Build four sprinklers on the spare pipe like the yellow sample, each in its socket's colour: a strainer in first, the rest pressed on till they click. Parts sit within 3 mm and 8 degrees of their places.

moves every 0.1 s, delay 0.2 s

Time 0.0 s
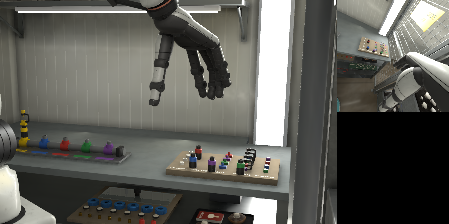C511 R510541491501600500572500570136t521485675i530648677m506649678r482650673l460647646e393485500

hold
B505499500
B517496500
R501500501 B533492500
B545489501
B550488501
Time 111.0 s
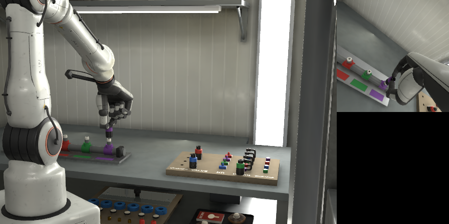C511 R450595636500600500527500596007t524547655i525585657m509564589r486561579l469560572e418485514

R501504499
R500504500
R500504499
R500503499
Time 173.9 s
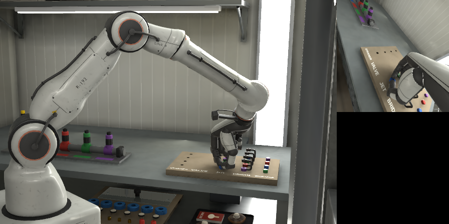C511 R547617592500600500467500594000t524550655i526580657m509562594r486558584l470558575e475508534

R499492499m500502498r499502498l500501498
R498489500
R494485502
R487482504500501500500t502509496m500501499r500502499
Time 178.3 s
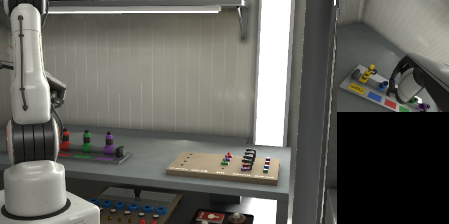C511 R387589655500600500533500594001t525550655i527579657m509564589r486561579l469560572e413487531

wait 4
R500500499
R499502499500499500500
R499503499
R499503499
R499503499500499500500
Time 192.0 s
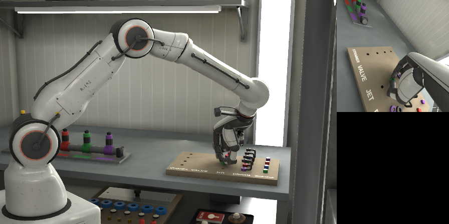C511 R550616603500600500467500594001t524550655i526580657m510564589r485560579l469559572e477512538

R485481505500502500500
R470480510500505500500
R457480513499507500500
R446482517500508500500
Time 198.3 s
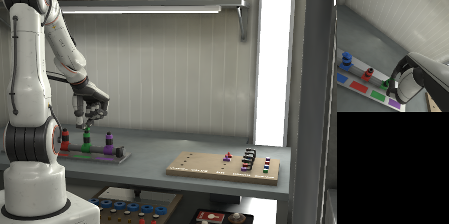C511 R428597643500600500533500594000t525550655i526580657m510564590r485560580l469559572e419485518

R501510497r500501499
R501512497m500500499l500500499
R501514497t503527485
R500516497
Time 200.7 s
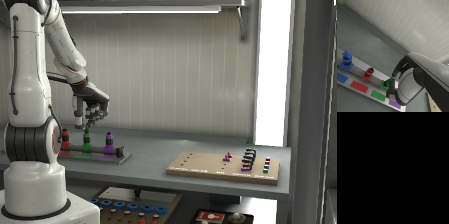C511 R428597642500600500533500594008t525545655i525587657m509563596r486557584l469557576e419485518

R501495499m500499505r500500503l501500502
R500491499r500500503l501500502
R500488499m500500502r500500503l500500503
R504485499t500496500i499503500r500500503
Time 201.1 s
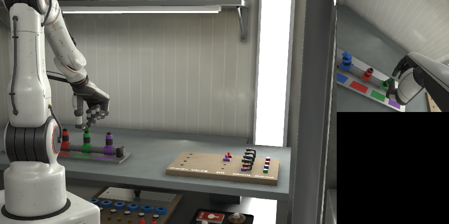C511 R428596642500600500533500594008t525546655i525588656m509562604r486557590l470556582e419485517

R512484497500498500500r500501502l501499502
R523486494500496500500l501499501
R534492491500495500500
R542497489500494500500
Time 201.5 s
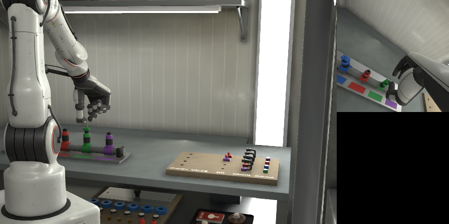C511 R432590642500600500531500595012t525542655i525591656m509562606r486557593l470556585e418485513

R544501488500493500500
R544503489500493500500
R546504489500492500500
R546504488500492500500
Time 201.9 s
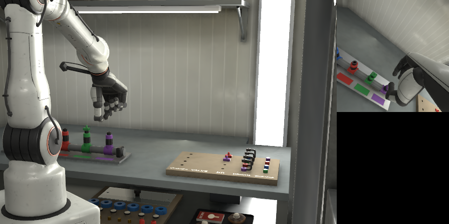C511 R450589637500600500522500598013t525542655i525591656m509562606r486557594l470555585e418485514

R548505487500492499500
R553506487500492499500
R558506486500491499500
R561506485500490499500
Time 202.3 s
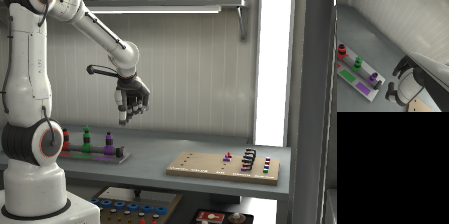C511 R471591633499600500510500600013t525542655i525591656m509562606r486557594l470555585e423485521

R562507484500490499500
R561507485500490500500
R562507485500490499500
R562507484499490499500
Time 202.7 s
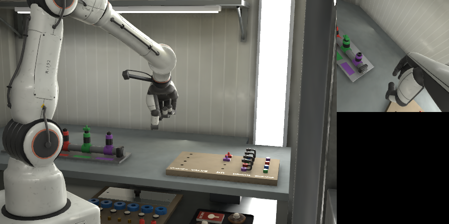C511 R498594626499600501495499600013t525542655i525591656m509562606r486557594l470555585e437489531

R562507484499491499500
R562507485500491499500
R560507485500491500500
R554507486500492500500
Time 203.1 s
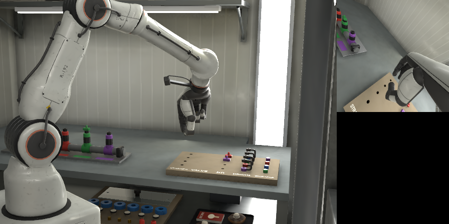C511 R525597620500600500480500598013t525542655i525591656m509562606r486557594l470555585e458498538

R547508488500494499500
R534506491500496499500
R523505494500497499500
R512503497
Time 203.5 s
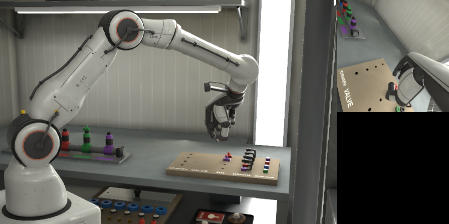C511 R548601614499600500469499595013t525542655i525591656m509562606r486557594l470555585e475511542

hold
R499498500
hold
R499499500
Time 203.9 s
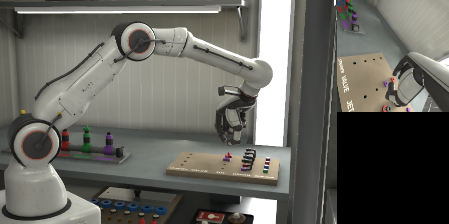C511 R553602613499600500467499594013t525542655i525591656m509562606r486557594l470555585e478514542

hold
hold
R498499501
hold
R498499500
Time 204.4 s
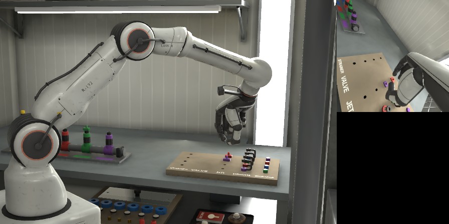C511 R553602613500600500467500594013t525542655i525591656m509562606r486557594l470555585e478513542

hold
hold
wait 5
R500510499
R501521499
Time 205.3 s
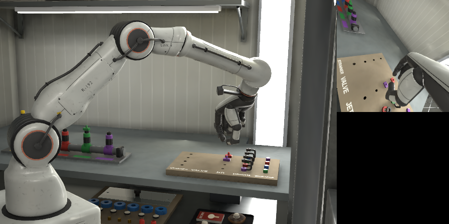C511 R553602614500600500467500594013t525542655i525591656m509562606r486557594l470555585e477513542

R501527499
R500524499
R499520500
R500515500
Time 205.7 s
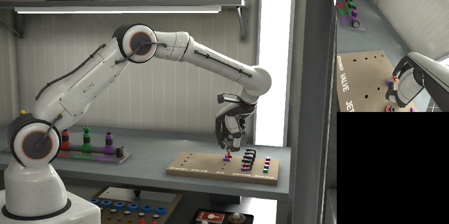C511 R553611613499600500467500594013t525542655i525591656m509562606r486557594l470555585e480516543

R499508499
R499502499
hold
Rt500504500i500497500
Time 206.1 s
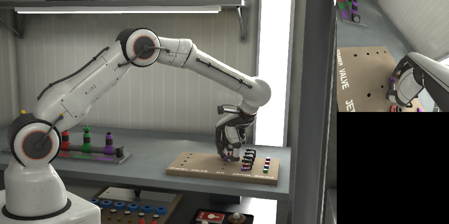C511 R553617613500600500467500594013t525542655i525591656m509562606r486557594l470555585e481518543

Rt500507500i501495500
Rt500506500
Ri501495500
Ri500495500
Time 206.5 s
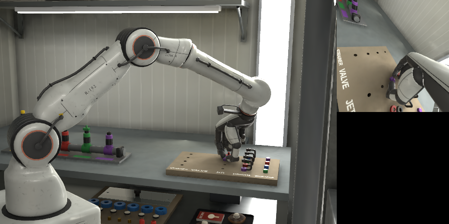C511 R553617613500600500467500594005t525548655i525587656m509562606r486557594l470555585e481518543

Rt500501500i500495500
Rt499503500i500495500
Rt500504500i501495500
Rt500500499i500499499
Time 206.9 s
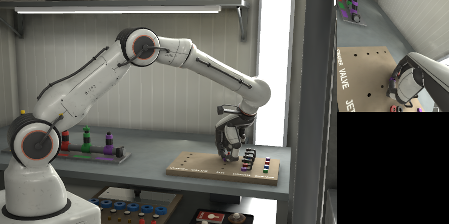C511 R553617613500600500467500594001t524550655i526582657m509562605r486557594l470555585e481518543

Rt501503498i501497498m500500498r500500499l500500498
Rt501506496i501494496m500499495r500500496l501500496
Rt501504498i501496498r500500496
Rt501505498i501495498m500500495r500500496l501501496
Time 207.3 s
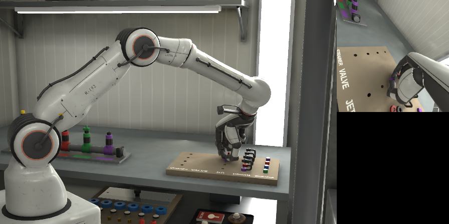C511 R553617613500600500467500594000t524550654i526580656m509562603r486557592l470555583e481518543

Rt501506498i501494498m500500495r500500496l500501496
Rt501507497m500500496r500500496
Rt501508497i501493497m500500496r500501496l500501497
hold
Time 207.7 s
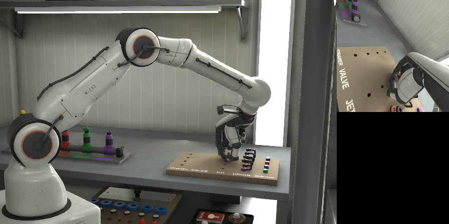C511 R553617613500600500467500594000t524550655i526580657m509561597r486557586l470556578e481518543

Rt501510496i501492496m500501496r499501497l500501497
hold
R499499499i501491496m500501497r499501497l500501498
R499497500
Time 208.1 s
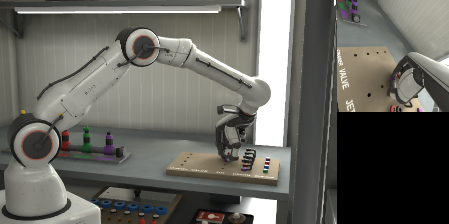C511 R553617613500600500467500594000t524550655i526580657m509562592r486558583l469558575e481518543

R499493500t502510496m500502498r500502498l500501498
R500490500
R497487500500501500500
R491484501500502500500t502510495r500502499
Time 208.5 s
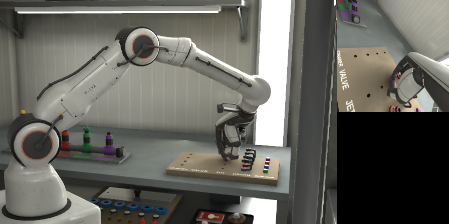C511 R553615614500600500467500594000t524550655i526580657m509564590r486560580l469559572e480517543

R480480504500503500500
R466479507500506500500
R454480509499509500500
R446482511499510500500
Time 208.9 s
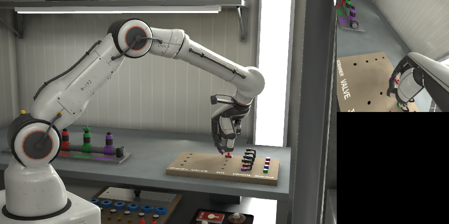C511 R545607615500600500472500596001t524550655i526580657m509564589r486561580l469559572e472508541

R442484512500511500500
R441486512500511500500
R442486512500511500500
R442486513500511500500
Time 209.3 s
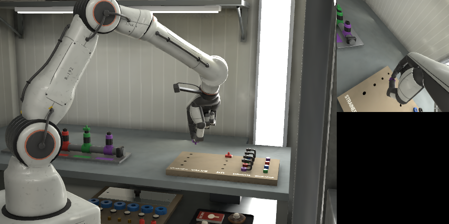C511 R520600621500600500489500599001t524550655i526580657m509564589r486561579l469559572e450494536

R440486513501511500500
R440486512500511501500
R442486511500511501500
R444487511500510500500
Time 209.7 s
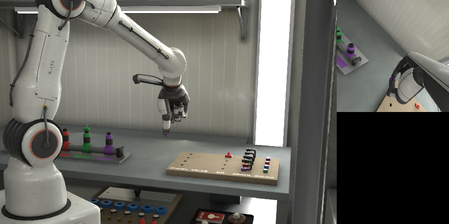C511 R494595627500600500507500600001t524550655i526580657m509564589r486561579l469559572e431487527

R446488511500510500500
R451490511501509501500
R455491510501508501500
R457494509500508501500
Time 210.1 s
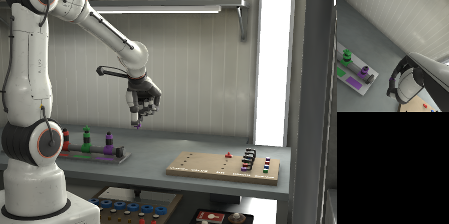C511 R471590632501600500522500598001t524550655i526580657m509564589r486561579l469559572e419485516

R458496508500507501500
R467499507500505501500
R478502505500503501500
R488503502
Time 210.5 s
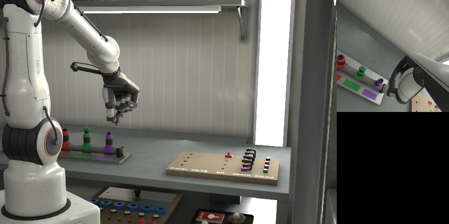C511 R453588636501600500532500595001t524550655i526580657m509564589r486561579l469559572e417485511

hold
R500499499
hold
hold
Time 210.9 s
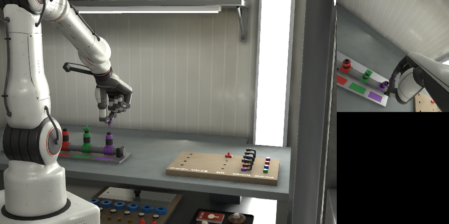C511 R450589637501600500533500595001t524550655i526580657m509564589r486561579l469559572e418485512

hold
hold
R502499498
hold
hold
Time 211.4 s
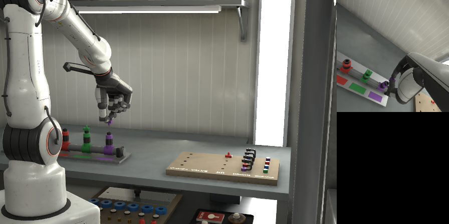C511 R450589636500600500533500595001t524550655i526580657m509564589r486561579l469559572e418485512

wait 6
R500500499
R499502499
R499503500
R499503500
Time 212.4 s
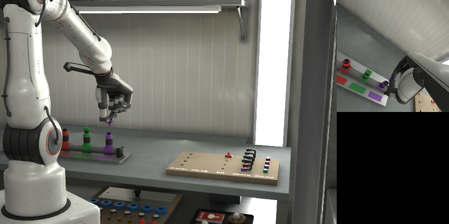C511 R450589636500600500533500595001t524550655i526580657m509564589r486561579l469559572e418485512

R499503499500499500500
R499503499
R500503499
R500504499
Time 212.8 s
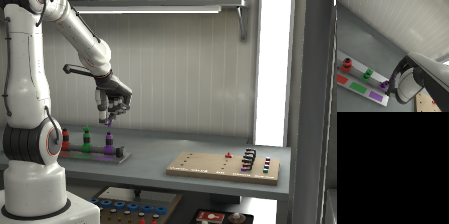C511 R449591636500600500532500595001t524550655i526580657m509564589r486561579l469559572e418485512

R500504499
R500504499
R500505499
R500505499
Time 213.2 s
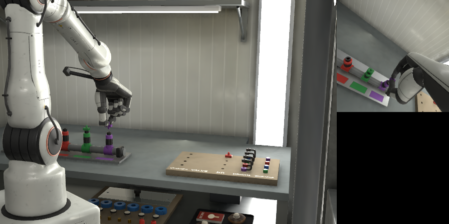C511 R449593636500600500532500595001t524550655i526580657m509564589r486561579l469559572e418485513

R500505499
R501504499
R501504499
R500503499
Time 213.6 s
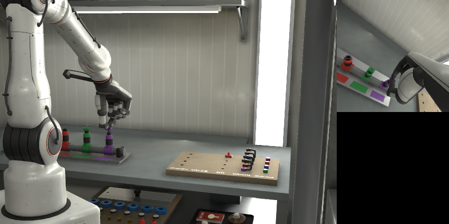C511 R449595636500600500532500595001t524550655i526580657m509564589r486561579l469559572e418485514

R500502499
R501502499
hold
hold
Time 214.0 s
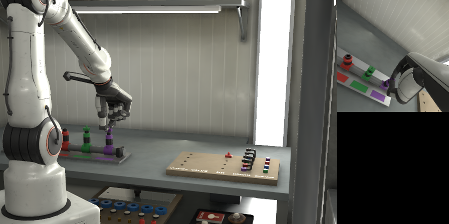C511 R449597636500600500532500595001t524550655i526580657m509564589r486561579l469559572e419485515

R500502499
R500504499t503517492i503485492m500499501r500499501l501500501
R500506498t504526486i505477486
R500508498t505528484i506475484
R501511498m500500499r499501499
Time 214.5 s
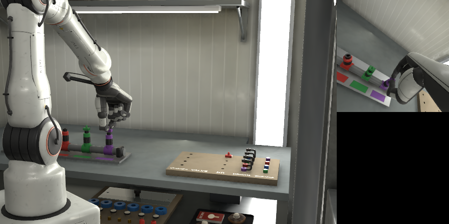C511 R449597637501600500532500595000t524550655i526580657m509564590r486561580l469559573e419485515

R500513497
R500515497t504528484i506474483l500500499
R500517497
R500517497499500501500
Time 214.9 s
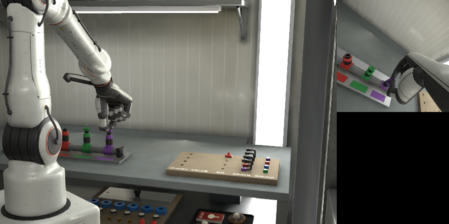C511 R450597636501600501532499595000t524550654i526580656m509563589r485561580l469559573e419485515

hold
R500512497
R500508498
R500504498
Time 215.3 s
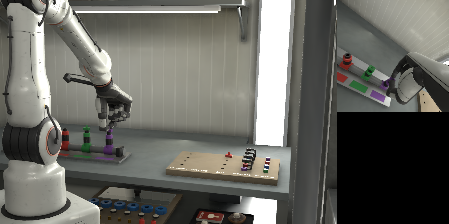C511 R450598637500600501532498595001t524549654i526580656m509563589r485561580l469559572e419485515

R500500499
R500500499
hold
hold
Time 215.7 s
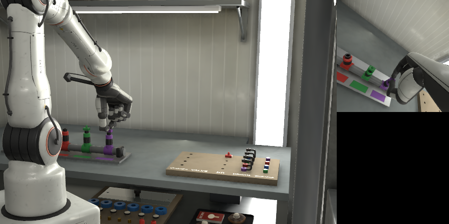C511 R450597637500600500532500595000t524550655i526580657m509563589r485561580l469559572e419485515

R500500499t502515493i503486492
Rt500500499i500499500
Rt500499500i500501500
Rt500498500i500502500
Rt500497500i500503500
Rt500496500i499503500
Ri499506500m500499506r500497504l501498504
R500498499t500499500m500498510r501496505l501498505
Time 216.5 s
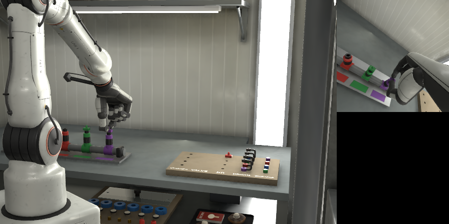C511 R449597636500600500532500595004t524547655i526582657m509563589r485561580l469559572e419485515

R500496499m500498510r500498509l501498508
R500493499m499500508r500499507l501499506
R501490499m500500503r500500506l500500504
R502487499t500498500i500502500m500500503l500500502
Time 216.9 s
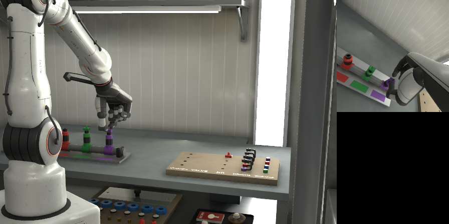C511 R449596636500600500532500595007t524545655i525588657m509561600r486558588l469556579e418485514

R507485499t500497500i499503500m500500503r500500503l501500502
R515485498l501500502
R529489496l501500502
R543494494500499500500r500500501l500499501
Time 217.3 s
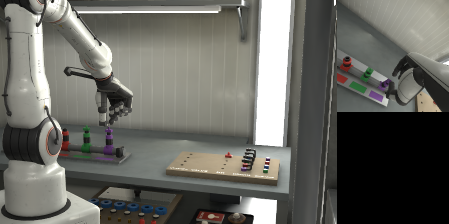C511 R452591636500600500532500595011t524543655i525590657m509561604r486557593l470556583e418485512

R553501493
R558505493500499500500
R560508492
R560508491
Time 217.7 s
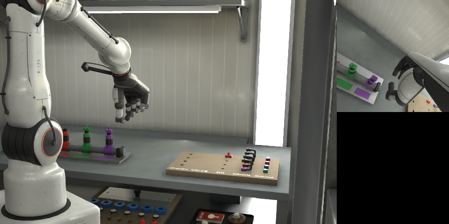C511 R471589634499600500531500595012t524542655i524591657m509561605r486557594l469555584e421485519

R560508491500499499500
R560507492
R560507492
R559507492
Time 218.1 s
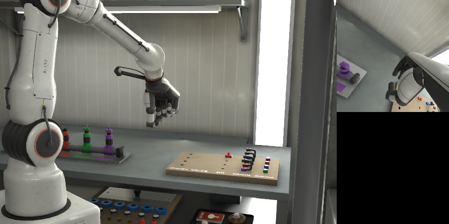C511 R498593631499600500529501596012t524542655i524591657m509561605r486557594l469555584e432487529

R559508492500499499500
R559508492
R559508492
R558508492501500498500
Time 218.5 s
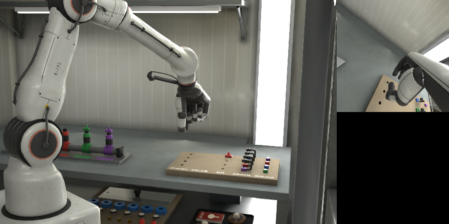C511 R525597628499600499528501596012t524542655i524591657m509561605r486557594l469555584e448493537

R551508493
R542507494
R530505496
R519504497500500499500
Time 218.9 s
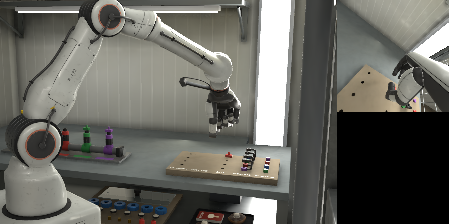C511 R549601625499600500527500596012t524542655i524591657m509561605r486557594l469555584e463502541

R509502499
hold
hold
hold
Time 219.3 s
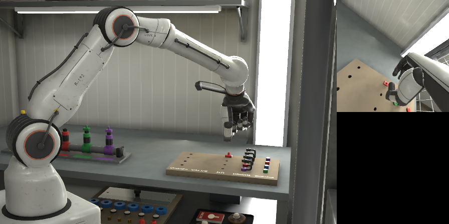C511 R557602624499600500527500596012t524542655i524591657m509561605r486557594l469555584e467505542

hold
R499499499
R498498499
hold
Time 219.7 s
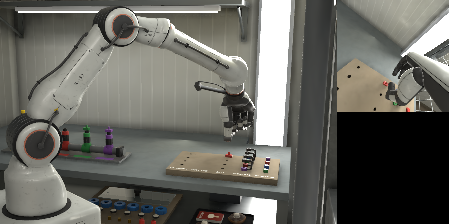C511 R556602624500600500527500596012t524542655i524591657m509561605r486557594l469555584e467505542

hold
hold
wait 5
R500509500
R500520500
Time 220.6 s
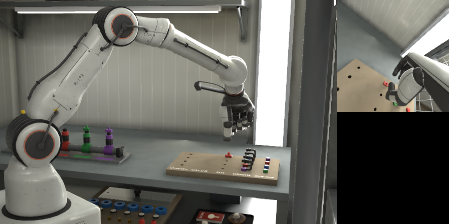C511 R556602624500600500527500596012t524542655i524591657m509561605r486557594l469555584e467505542

R500527500
R500525500
R500520500
R499515499
